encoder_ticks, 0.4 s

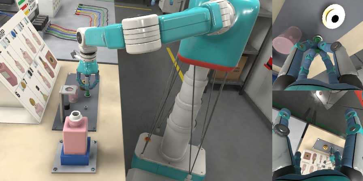R joints 103 26 -54 109 -70 104 -161, 282 -5 358, 0 0 -100, 0 100 0, 126, tips 0 -73 123, 72 0 123, 0 72 123, -72 0 123. L joints 64 71 -81 99 -95 68 -29, 447 367 56, 0 -1 -100, 31 -95 1, 7, tips 0 10 123, 10 0 123, 0 -11 123, -11 0 123. Torso joints 469. Base. Camera 136 1101 591, 12 -82 -56, -96 -24 14
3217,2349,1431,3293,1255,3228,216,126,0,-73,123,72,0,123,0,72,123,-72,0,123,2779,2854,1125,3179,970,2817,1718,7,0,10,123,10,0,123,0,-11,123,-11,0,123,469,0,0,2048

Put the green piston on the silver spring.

3217,2350,1431,3293,1255,3228,217,126,0,-73,123,72,0,123,0,72,123,-72,0,123,2790,2863,1131,3188,980,2830,1718,0,0,1,118,-3,0,116,0,3,115,2,0,116,469,0,0,2048
